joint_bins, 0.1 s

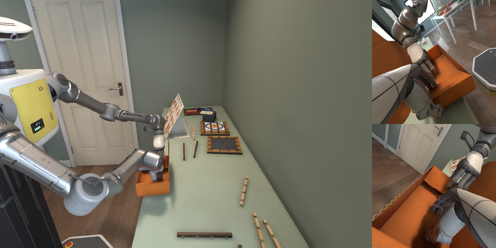R joints 45 17 -68 83 62 -50 -24, 547 100 799, 0 0 -100, 3 100 0, 49, tips 13 18 134, 25 83 135, 7 83 135, -11 84 131. L joints 24 45 -31 97 81 -72 -58, 556 256 843, 0 -1 -100, -5 100 -1, 43, tips 14 -22 134, 25 -79 135, 7 -84 135, -11 -78 131. Torso joints 836. Base. Camera 651 -824 1524, 7 92 -39, 100 -9 -2

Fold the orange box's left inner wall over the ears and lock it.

128 128 128 128 128 128 128 121 128 128 128 128 128 128 128 128 128 128 128 128 128 127 127 125 128 129 126 105 128 127 128 128 128 128 128 128 128 128 129 128 128 128 128 128
